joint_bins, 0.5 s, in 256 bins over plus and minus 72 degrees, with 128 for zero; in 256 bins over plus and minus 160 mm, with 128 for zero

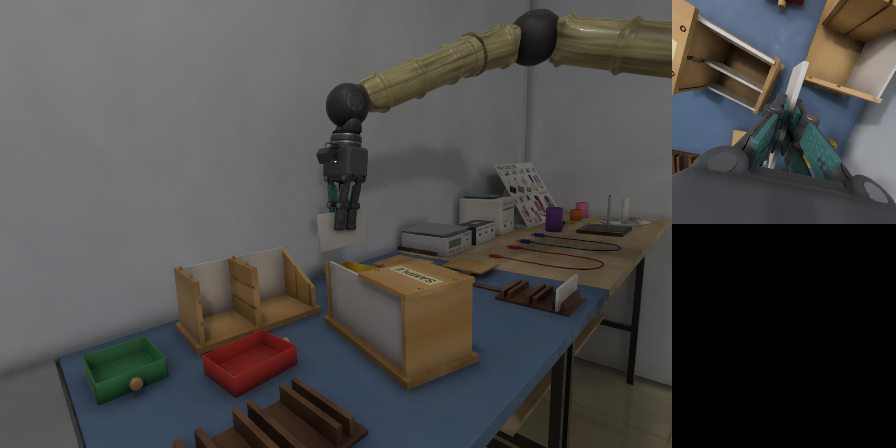R joints 112 6 62 82 -59 -63 -19, 775 187 190, 0 13 -99, 99 -11 -2, 4. Torso joints 620. Base. Camera 274 712 306, 69 -70 -16, -72 -70 -5

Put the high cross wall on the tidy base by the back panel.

118 107 132 84 133 115 113 0 128 128 128 128
